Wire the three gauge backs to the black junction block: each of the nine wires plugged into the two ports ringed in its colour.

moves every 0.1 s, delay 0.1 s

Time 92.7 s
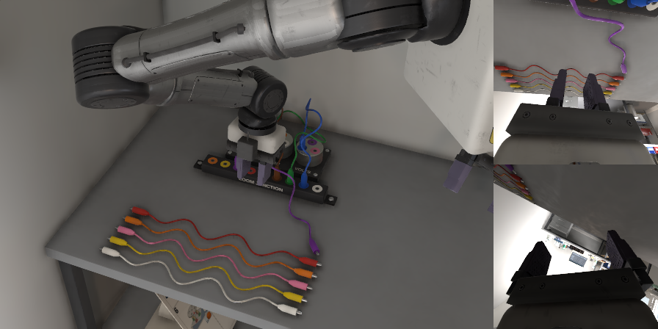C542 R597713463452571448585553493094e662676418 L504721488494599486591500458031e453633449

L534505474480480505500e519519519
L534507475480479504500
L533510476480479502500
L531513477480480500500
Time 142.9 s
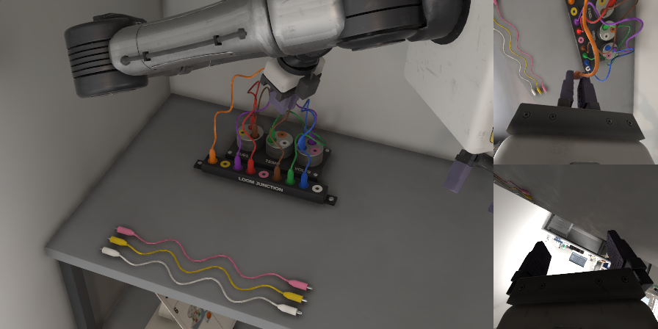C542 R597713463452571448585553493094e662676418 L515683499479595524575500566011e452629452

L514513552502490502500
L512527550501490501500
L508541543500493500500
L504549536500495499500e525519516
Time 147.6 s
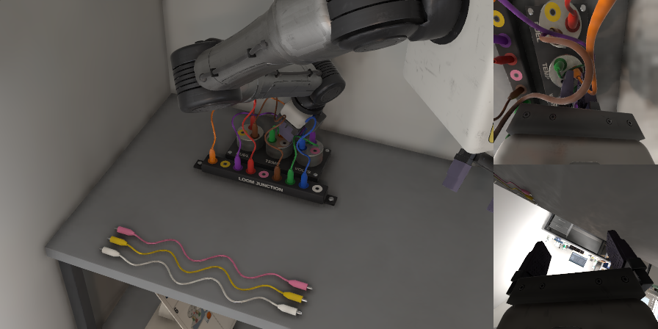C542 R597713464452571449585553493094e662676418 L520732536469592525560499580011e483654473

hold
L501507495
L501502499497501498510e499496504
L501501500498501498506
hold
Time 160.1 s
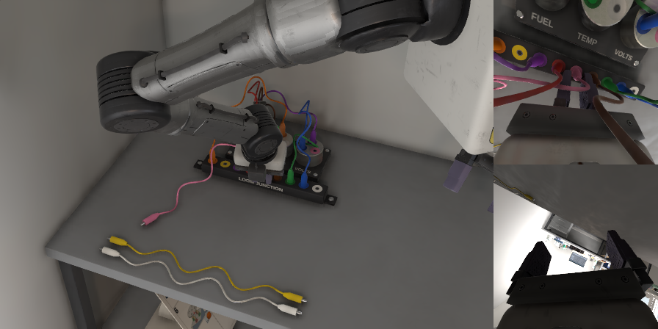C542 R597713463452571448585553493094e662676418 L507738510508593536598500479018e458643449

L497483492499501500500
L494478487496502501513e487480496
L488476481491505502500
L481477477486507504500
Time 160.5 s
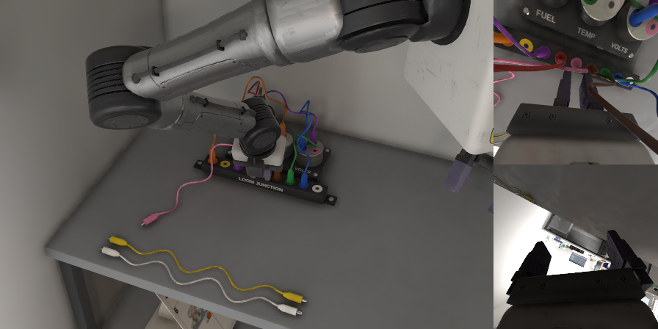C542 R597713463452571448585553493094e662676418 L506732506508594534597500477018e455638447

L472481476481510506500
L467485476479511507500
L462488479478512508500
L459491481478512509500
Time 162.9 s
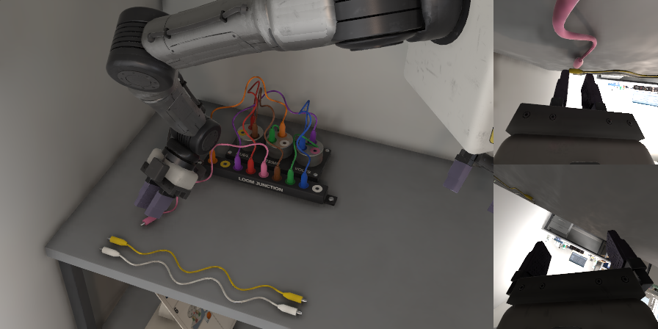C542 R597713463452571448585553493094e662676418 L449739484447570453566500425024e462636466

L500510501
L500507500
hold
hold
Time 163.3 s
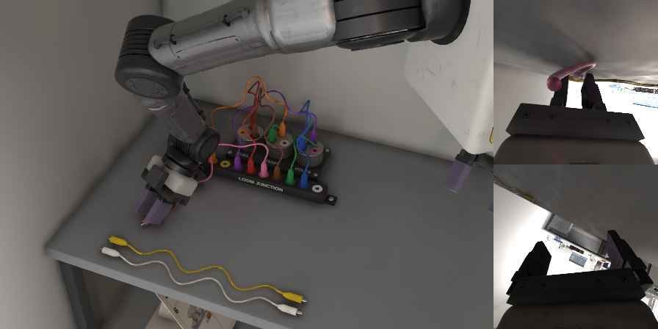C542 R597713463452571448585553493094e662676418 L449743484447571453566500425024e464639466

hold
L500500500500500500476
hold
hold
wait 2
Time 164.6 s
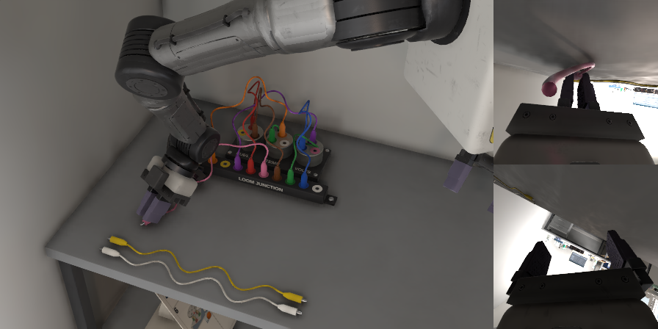C542 R597713463452571448585553493094e662676418 L449743484447571453566500425011e464640466

L504479503504494496500
L507471505507489493500e478473489
L511465507511483491500e474468483
L514463509513480490500e474468477
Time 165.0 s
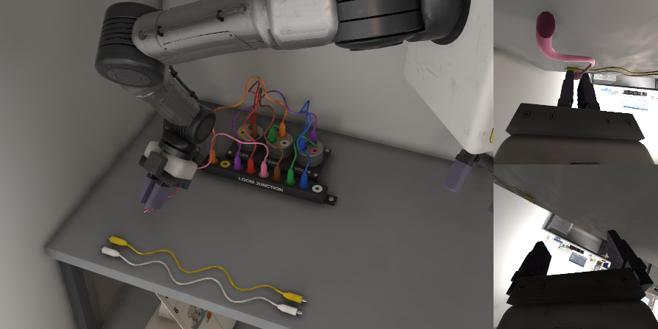C542 R597713463452571448585553493094e662676418 L452733486457578454574501433011e458632463

L517462509515479490500e476471473
L518463509516478490500e479473470
L520465508517478491500e482476469
L522467508517478493500
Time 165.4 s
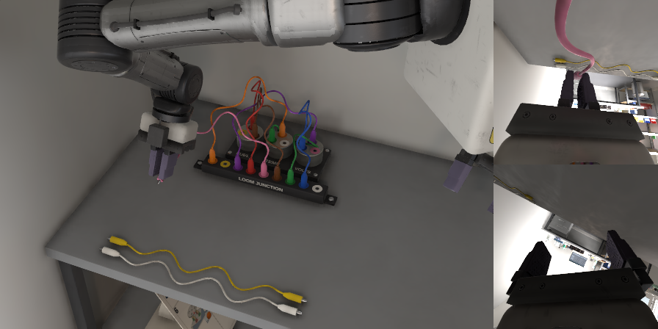C542 R597713463452571448585553493094e662676418 L459717490482591464591501459011e448620453

L524468509518478495500
L525469509518479496500
L526471509519479497500
L528472509519479498500
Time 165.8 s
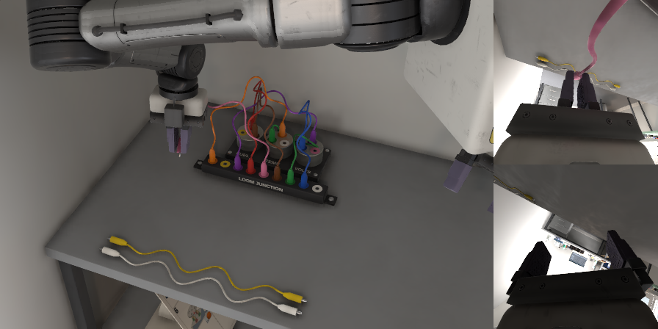C542 R597713463452571448585553493094e662676418 L469704493497599486599501490011e443612440

L530474509519478500500
L532477509518478502500
L534480509518479503500
L535481510518479505500
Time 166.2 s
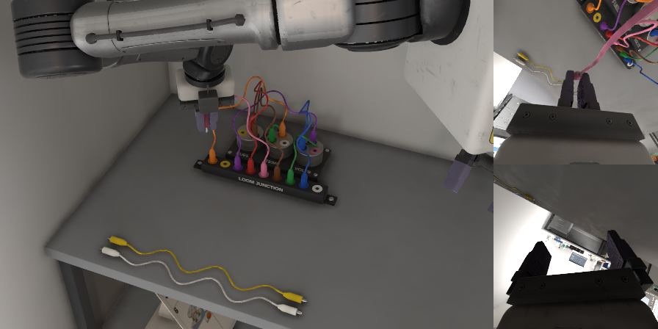C542 R597713463452571448585553493094e662676418 L482693497496599513598501521011e441610433

L537483512516477505500e506513521
L540485514513476505500
L544488517508474504500
L548492518504473502500
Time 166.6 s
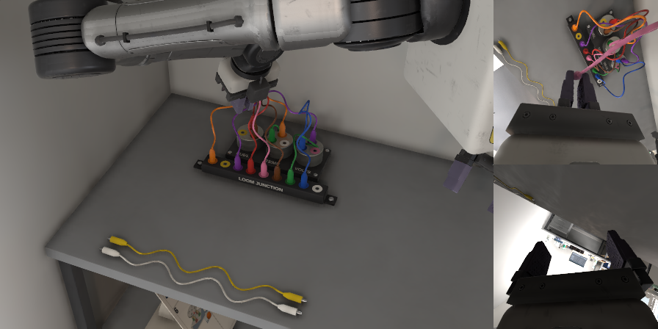C542 R597713463452571448585553493094e662676418 L498686502482594530585500552011e443615440

L551496520502472501500e534532563
L550503521500472501500e541532561
L549512522500473500500e546534553
L546521522500476500500e548534542
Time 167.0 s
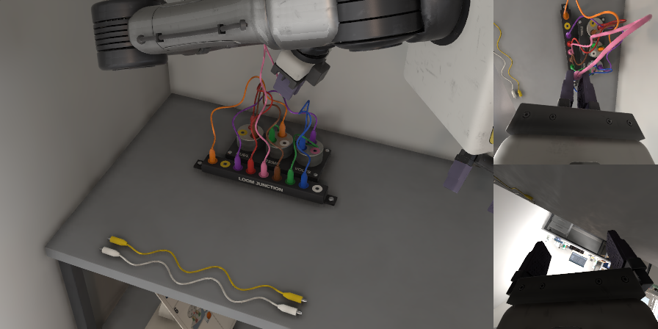C542 R597713463452571448585552493094e662676418 L519686511469593522558500581011e457628465

L540532522500483500500e545532530
L533541521500490500500e540529520
L521550519500495500500e532525510
L510556516e525522503
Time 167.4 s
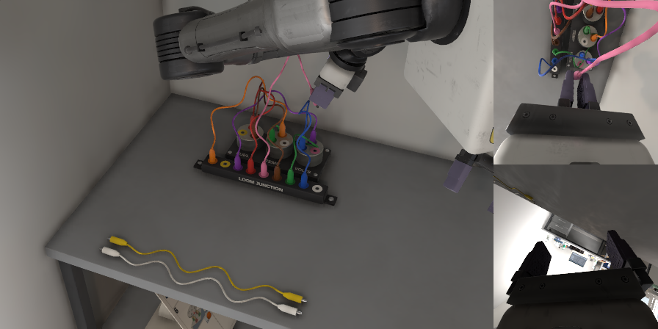C542 R597713463452571448585552493094e662676418 L535700519465593514538501592011e476642479

L500555512e517518498
L495551509501501499500e513516495
L494540506e509512495
L495529503
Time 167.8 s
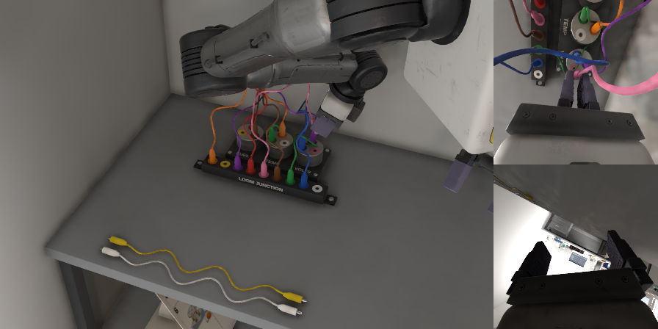C542 R597713463452571448585553493094e662676418 L536722524465593514537500593011e485650479

L497518501
L498511500
hold
hold
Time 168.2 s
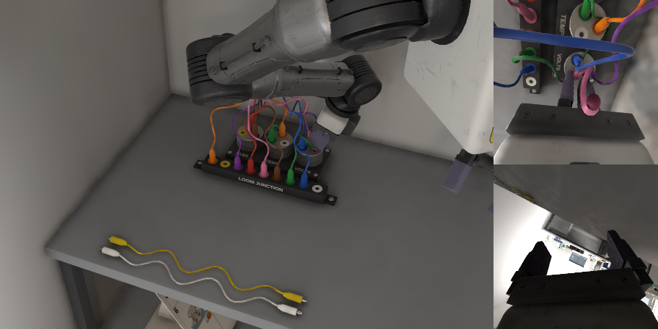C542 R597713463452571448585553493094e662676418 L535729525465593514538500593011e488653478

L500500500
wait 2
L499502499
L499505499
L499506499
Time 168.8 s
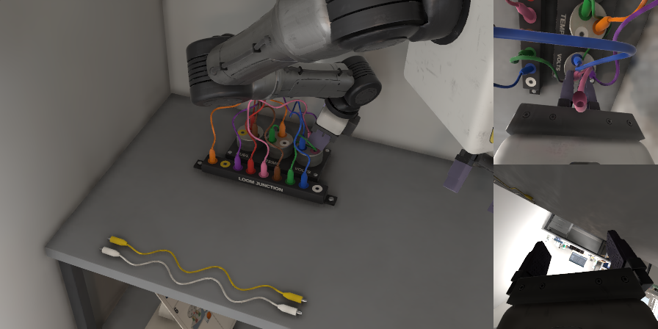C542 R597713463452571448585553493094e662676418 L535730525466593514538500593011e488654478

L500505499
L501504498
L502505497
L504505496
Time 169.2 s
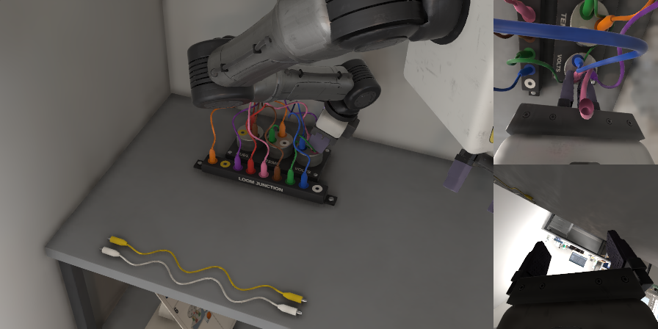C542 R597713463452571448585553493094e662676418 L535731525465593515538500593011e488654477

L507504495
L510504494
L511504494
L508505495
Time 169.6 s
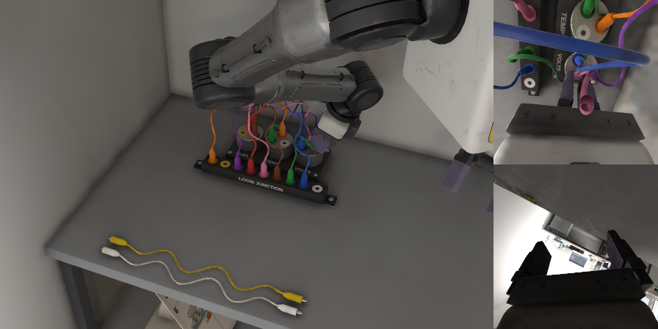C542 R597713464452571448585553493094e662676418 L536731524464592515538499593011e490655477

L503506497
hold
hold
hold
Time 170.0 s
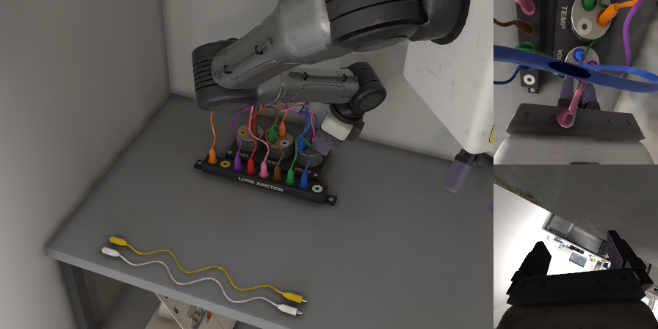C542 R597713463452571448585553493094e662676418 L537732524465592515538500593011e490656477

L501506497
L501508497
L501509497
L501509496
L501508496
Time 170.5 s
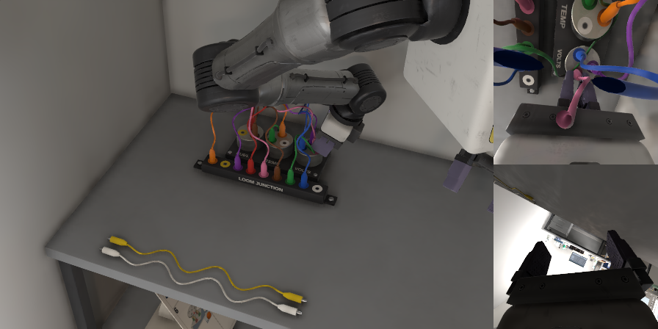C542 R597713463452571448585553493094e662676418 L537733524465592515538499593011e490656477

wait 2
L501504498
L501501500499500499510e499497503
L501501500499500499506
hold
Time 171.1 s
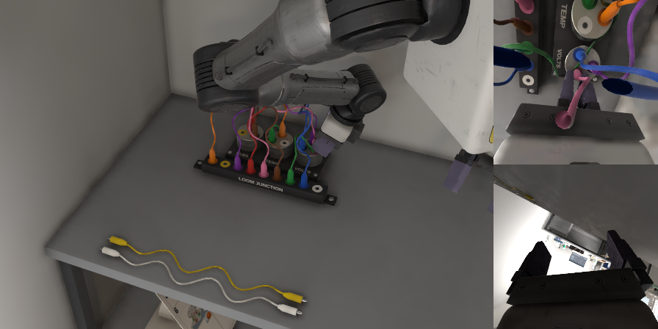C542 R597713463452571448585553493094e662676418 L537733524464592515538499593011e491656477

hold
hold
hold
L500499500
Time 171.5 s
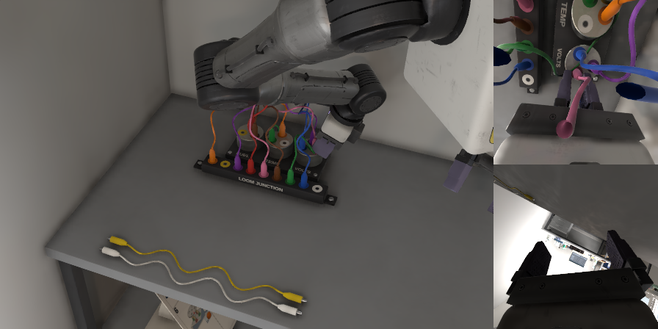C542 R597713463452571448585553493094e662676418 L537733524465593514538500593017e491656478

hold
hold
hold
L502496500
L504490499
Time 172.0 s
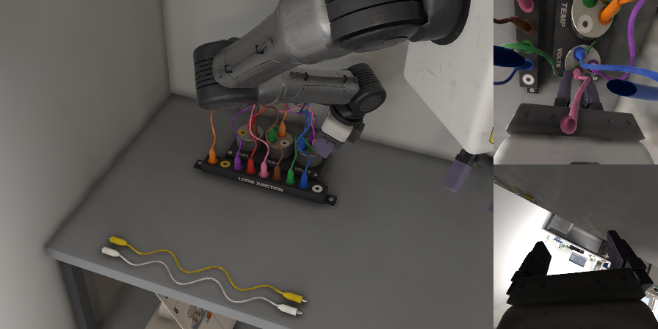C542 R597713463452571448585553493094e662676418 L537733523465593514538500593017e490655478

L507481497
L510472495
L514463494e495490507
L517457494e497488510
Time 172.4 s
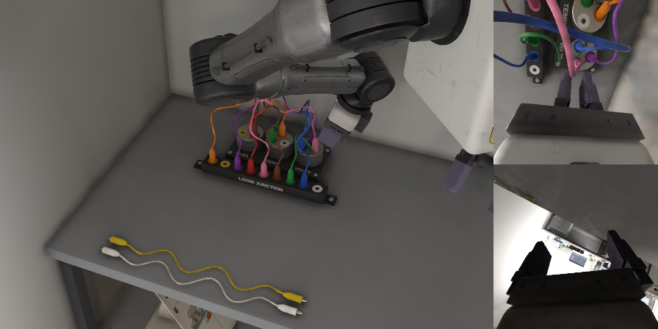C542 R597713463452571448585553493094e662676418 L541723522465593515538500593017e489654478

L518452493e499488511
L517452490499500500514e499490510
L512455481e497492506
L506462472e493495499
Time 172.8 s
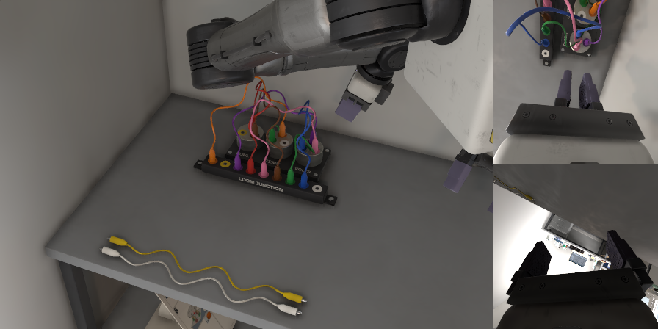C542 R597713463452571448585553493094e662676418 L548703518466593514538500592018e488649483

L497477459e487500489
L489493450e481506478
L484507445498500496500e474508467
L482515444496499491500e467506458
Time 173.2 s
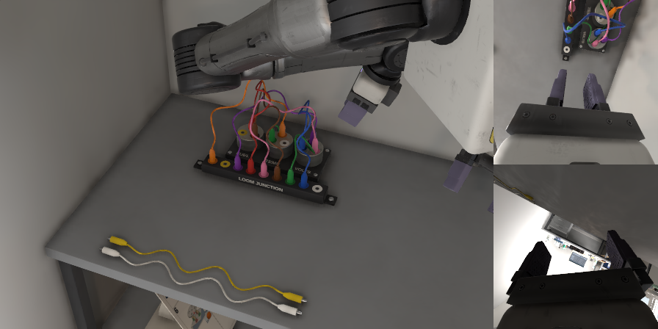C542 R597713463452571448585553493094e662676418 L546695500466593514538500592031e483649479

L481520445493499484500e459499448
L481522446491500478500e454491439
L481523448490500474500e453482434
L481525449489500473500
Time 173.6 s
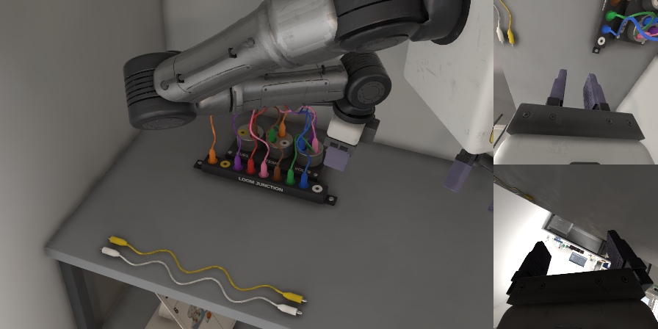C542 R597713463452571448585553493094e662676418 L538704478491599504538500593031e466649458

L481527451488500472500
L480529452489500472500
L480531453489500472500
L481533455489500473500
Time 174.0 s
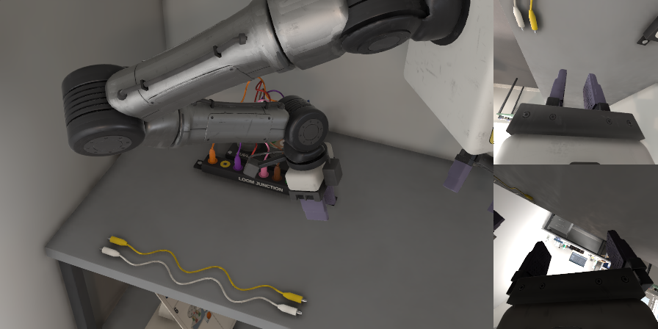C542 R597713463452571448585553493094e662676418 L530715457530595488538500593031e451638432

L483532462490500475500
L485532469491499478500
L488527476493499482500e505509489
L492521482495500486500
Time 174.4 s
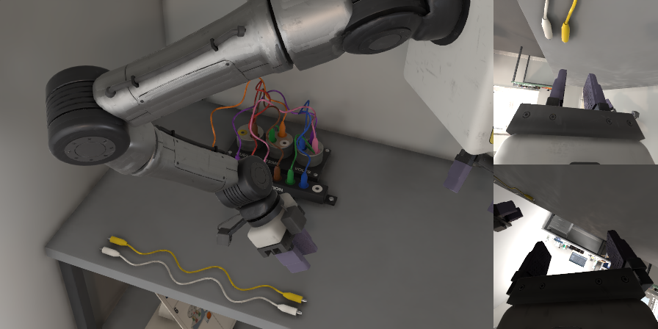C542 R597713463452571448585553493094e662676418 L522729441560576475537501593031e448633423

L496513489497500491500
L499505497499500496500
hold
L500500500
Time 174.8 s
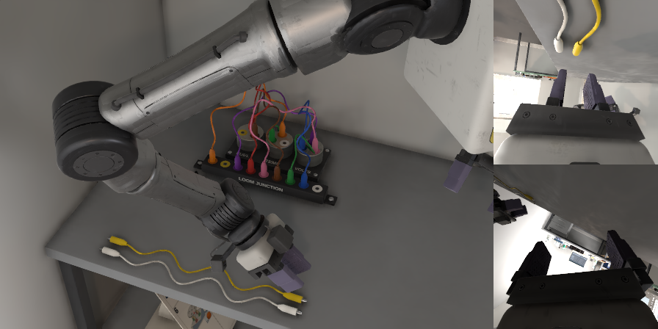C542 R597713463452571448585553493094e662676418 L521733438568568473537500593031e450637420

hold
L500500500500500500493
L500502499
L500505499500501500500
L499510499
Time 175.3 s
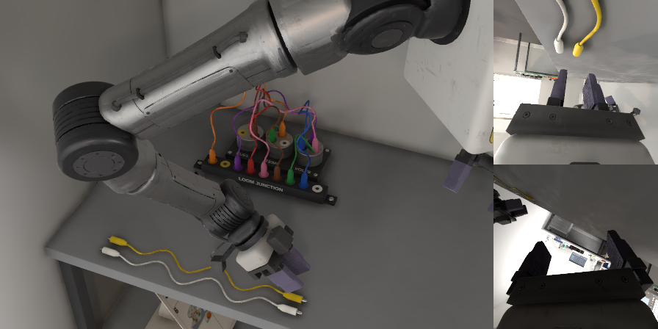C542 R597713463452571448585553493094e662676418 L521734437568568473537500593025e450637420

L499515498500501500500
L498518497500501500500
L499516498
L499512500
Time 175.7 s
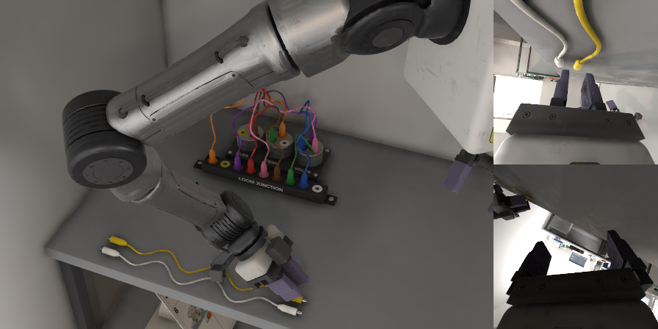C542 R597713463452571448585553493094e662676418 L520740437568568471539500592024e452641421

L500508500
L500504500
L500502500
L500500500500500501476
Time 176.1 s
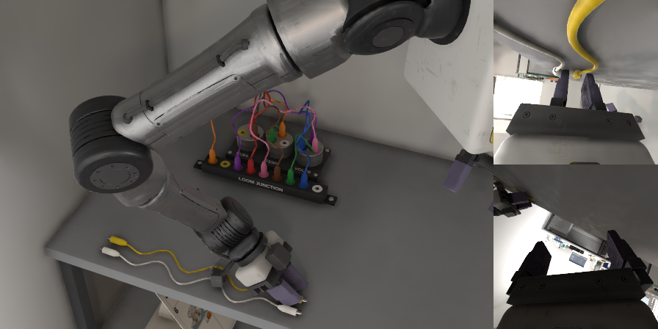C542 R597713463452571448585553493094e662676418 L520743437568568472539500592024e454643421

L500500500
hold
hold
hold
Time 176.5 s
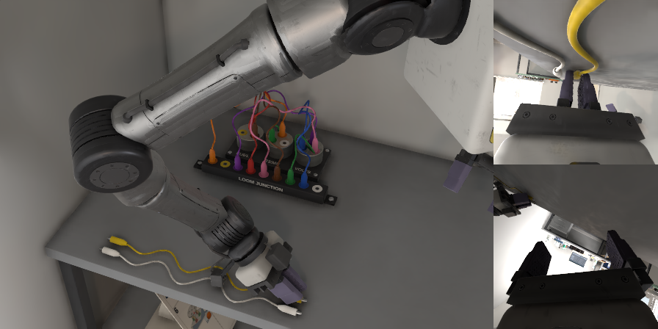C542 R597713463452571448585553493094e662676418 L520743437567569472539501592012e454643421

hold
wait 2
L500495501501501500500
L499489503501502501500
L496480509503506505500
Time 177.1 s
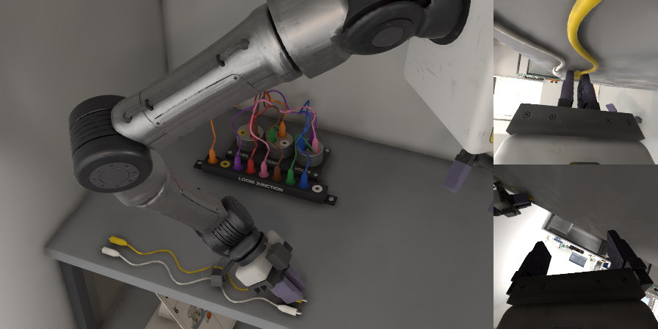C542 R597713463452571448585553493094e662676418 L520742437567569472539500592011e454643421

L494474516505511509500
L490472526507516513500
L487474533509519515500
L485479538511521515500e495488524
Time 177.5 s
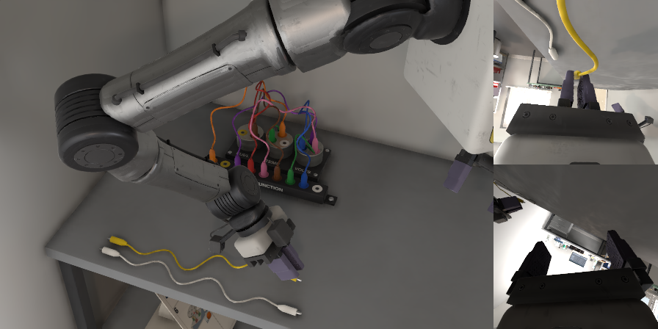C542 R597713463452571448585553493094e662676418 L518733443554578468552499585011e449636425

L483485540512521514500
L483489542514521514500
L483491542515521513500
L483492541516521511500
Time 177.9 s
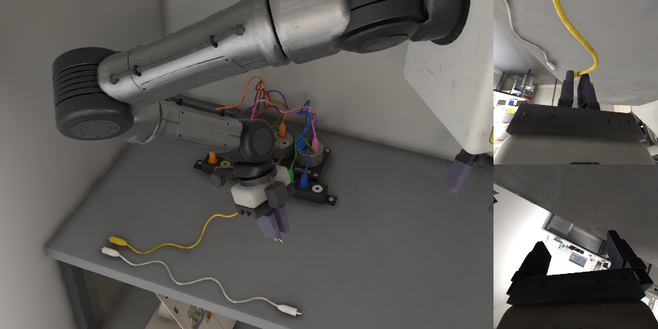C542 R597713463452571448585553493094e662676418 L511725460526592471576499565011e448632434

L483494541516521510500
L483496540517521509500e500495514
L483497540518520508500
L482498540518520506500
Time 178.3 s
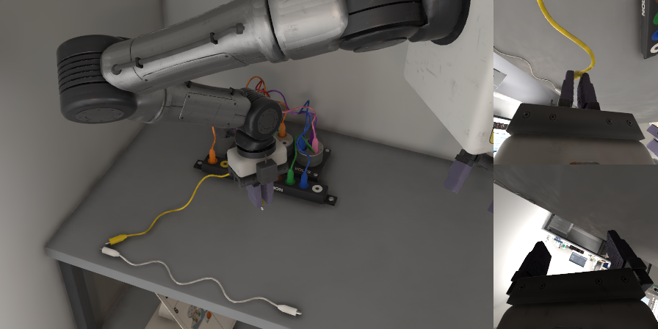C542 R597713463452571448585553493094e662676418 L504723477505599490592499539011e449630440

L482499540519521505500
L482501540519521503500
L482503540519521502500
L482505543517521500500e501496509
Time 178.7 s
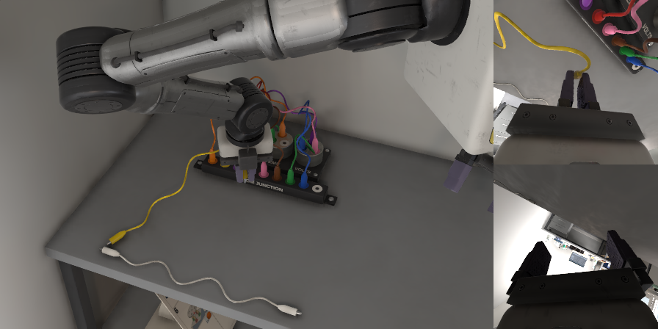C542 R597713463452571448585553493094e662676418 L496722494499599516600499509011e448629442

L482508546514520499500
L485512546509514499500
L488517539505508500500
L494519526502504500500
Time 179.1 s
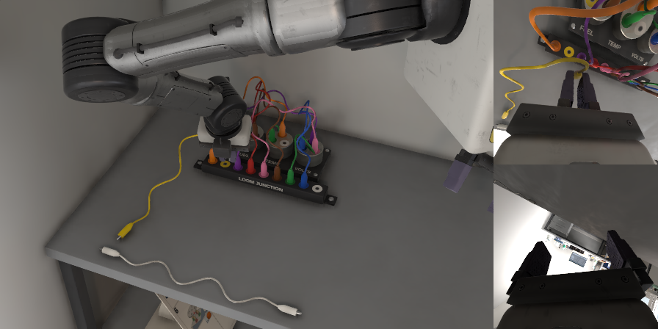C542 R597713463452571448585553493094e662676418 L489726513507593535598499482011e450628448

L497519514
L499515504
L500510500
hold
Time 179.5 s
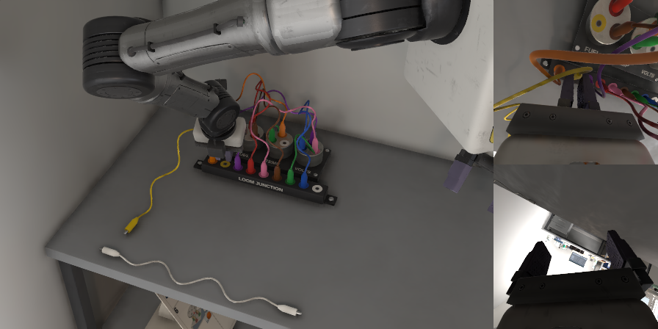C542 R597713463452571448585553493094e662676418 L488733521508593537598500478011e454632455

L500502500
hold
hold
hold
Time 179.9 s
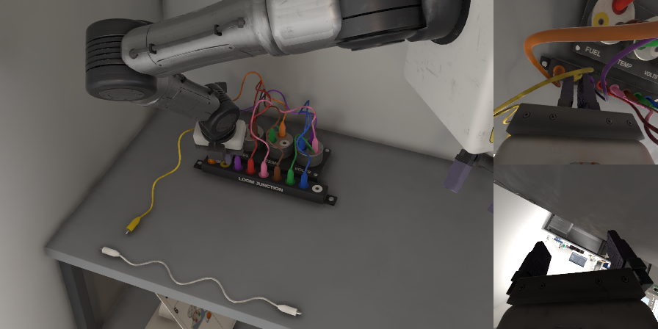C542 R597713463452571448585553493094e662676418 L488735521508593537598500479011e455633455

hold
L500502499
L499504498
L499505498
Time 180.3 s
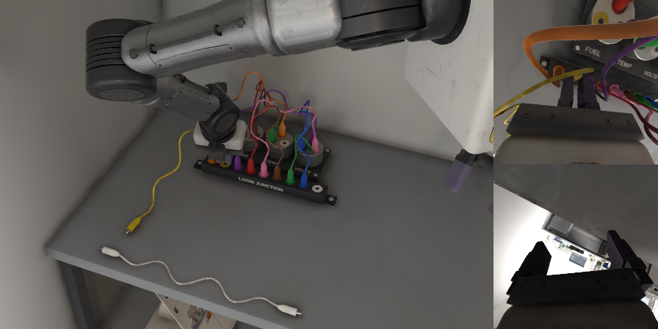C542 R597713463452571448585553493094e662676418 L488735521508593536598500479011e455633455

L499505499
L499504498
L500504495
L499504493
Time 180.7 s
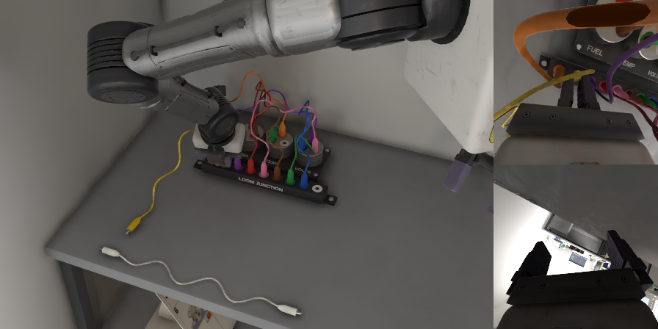C542 R597713463452571448585553493094e662676418 L487736520508593537598500479011e455634454

L498504490
L498505488
L497505487
L498505490
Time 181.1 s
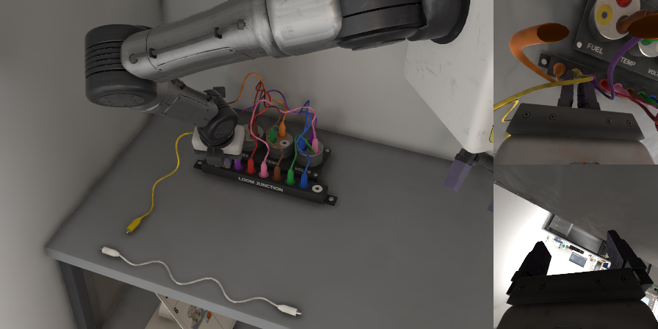C542 R597713464452571448585553493094e662676418 L487736519509592538598500479011e454634452

L500505495
L500505497
hold
hold
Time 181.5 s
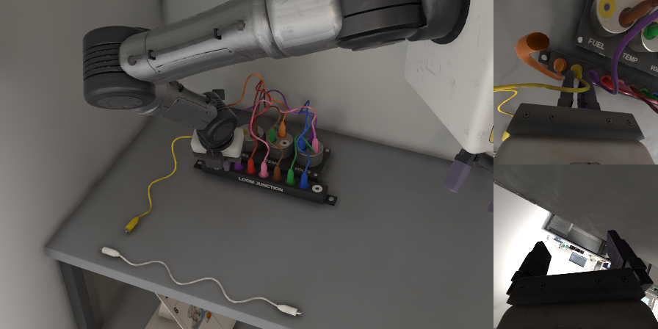C542 R597713463452571448585553493094e662676418 L487736518508592538598500479011e454634452

L500507497
L500509497
L500511496
L500513496
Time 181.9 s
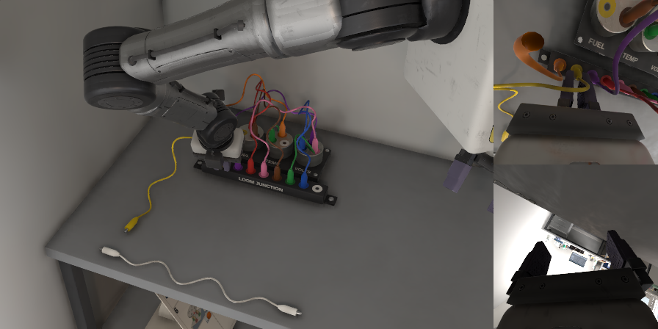C542 R597713463452571448585553493094e662676418 L486737518509592538598500479011e454635452

hold
hold
hold
L501504498
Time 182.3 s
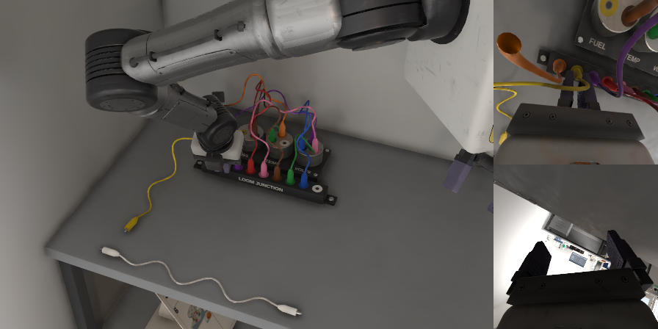C542 R597713463452571448585553493094e662676418 L487738518509592538598500479011e455636452

L501501499498500501510e500496506
L501500500498500501507
L501500500499500500500
hold
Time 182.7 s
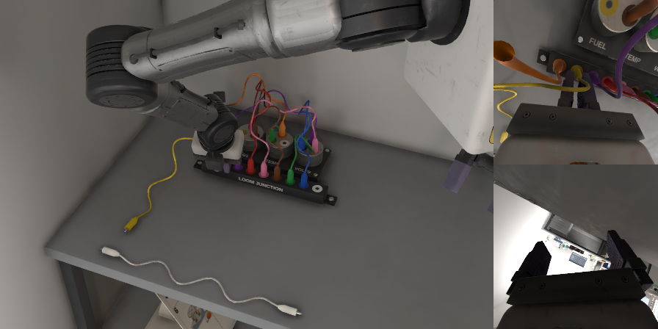C542 R597713463452571448585553493094e662676418 L487738518508593537598500479011e455635453

hold
hold
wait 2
L499496498
L499491496
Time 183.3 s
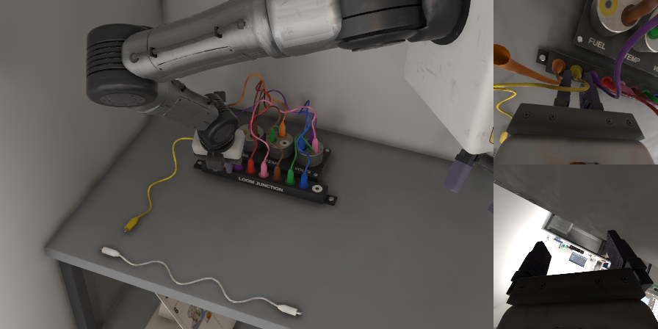C542 R597713463452571448585553493094e662676418 L487738518508593537598500479018e455635454

L497483492498500501500
L494478487496501501513
L488475479490502502500
L482477472483504504500
